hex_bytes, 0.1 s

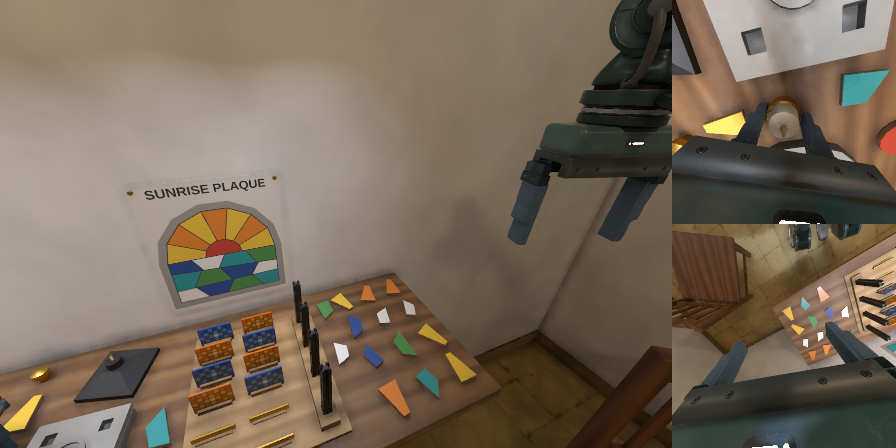R 279 150 272, 0 100 0, -100 0 -7, 110. L -553 522 183, -1 100 0, -15 0 -99, 48. Base. Head -4 27. Camera 543, 0 46 89, 100 0 0

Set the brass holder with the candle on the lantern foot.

8008008008008008000007FF7FF804800800800ECD800800800800800
